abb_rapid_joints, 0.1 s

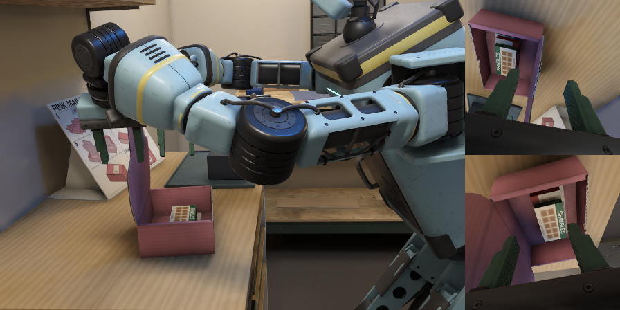R joints 118 33 -80 95 -79 81 -28, 528 -79 165, 0 36 -93, -100 0 0, 58. L joints 113 32 -58 72 -86 103 -48, 607 188 229, 0 -37 -93, 100 -1 0, 54. Torso joints 391. Base. Camera 435 1101 457, -3 -97 -25, -100 4 -4
T_ROB_R: MoveAbsJ [118.2,33.1,-80.4,95.5,-79.2,80.8,-27.5], vmax, fine, tool0;
T_ROB_R: g_MoveTo 58.0;
T_ROB_L: MoveAbsJ [113.4,31.7,-58.2,71.8,-85.9,102.5,-48.5], vmax, fine, tool0;
T_ROB_L: g_MoveTo 53.6;
Set_torso [390.7];
Set_base [0.0,0.0,0.0];

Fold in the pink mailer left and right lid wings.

T_ROB_R: MoveAbsJ [115.7,42.8,-75.2,93.8,-70.0,78.3,-39.5], vmax, fine, tool0;
T_ROB_R: g_MoveTo 55.0;
T_ROB_L: MoveAbsJ [113.6,31.6,-58.1,71.6,-85.8,102.7,-48.5], vmax, fine, tool0;
Set_torso [389.5];
Set_base [0.1,0.1,0.0];
